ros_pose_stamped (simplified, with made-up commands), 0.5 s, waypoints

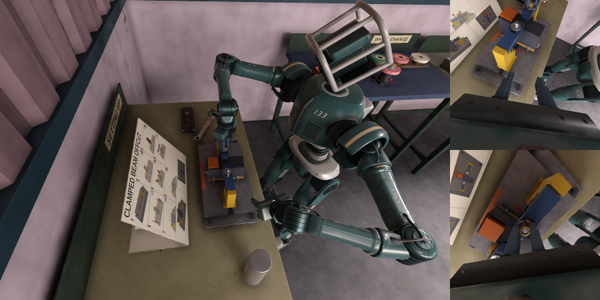R 428 -90 165, 0 0 -100, -81 -59 0, 19. L 409 206 185, -1 -72 -69, -100 1 0, 44. Base. Camera 712 516 896, -29 -60 -75, -92 38 5
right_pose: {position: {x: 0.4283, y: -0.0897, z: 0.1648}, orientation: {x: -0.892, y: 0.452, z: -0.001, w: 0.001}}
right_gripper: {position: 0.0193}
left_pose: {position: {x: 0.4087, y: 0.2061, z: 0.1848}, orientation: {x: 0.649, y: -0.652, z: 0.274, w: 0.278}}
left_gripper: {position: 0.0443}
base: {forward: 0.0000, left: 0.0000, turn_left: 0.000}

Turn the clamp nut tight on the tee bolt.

right_pose: {position: {x: 0.4279, y: -0.0897, z: 0.1646}, orientation: {x: -0.651, y: 0.759, z: 0.004, w: -0.001}}
right_gripper: {position: 0.0003}
left_pose: {position: {x: 0.4087, y: 0.2064, z: 0.1848}, orientation: {x: 0.649, y: -0.652, z: 0.274, w: 0.278}}
base: {forward: 0.0000, left: -0.0003, turn_left: 0.000}
